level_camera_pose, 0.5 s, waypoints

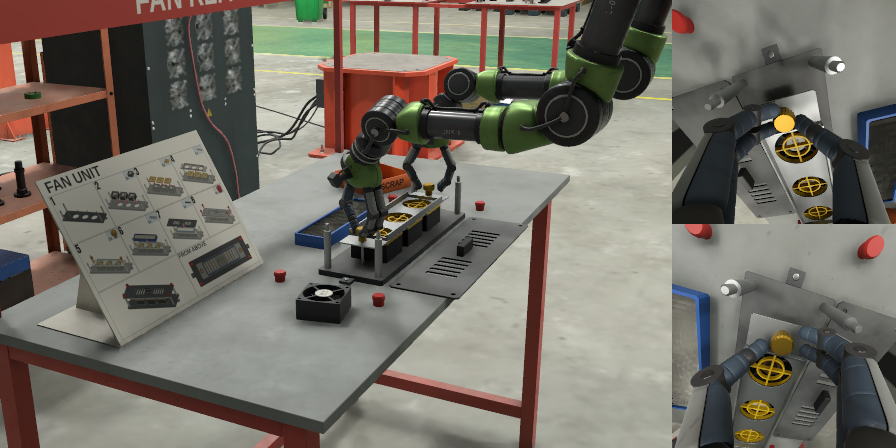R 206 557 1914, 1 100 -1, 99 -1 -10, 34, tips 0 -26 145, 12 25 146, -12 25 146. L 44 557 1610, 1 100 0, -64 1 76, 15, tips 0 19 145, 12 -13 145, -12 -14 145. Base. Camera 647, 0 32 95, 100 1 0
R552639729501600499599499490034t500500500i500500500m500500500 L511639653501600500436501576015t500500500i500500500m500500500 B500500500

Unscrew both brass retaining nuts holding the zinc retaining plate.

R551639728500600500597500476034t500499500m500501500 L511639653499600500426499567000t500475488i500516493m500517493
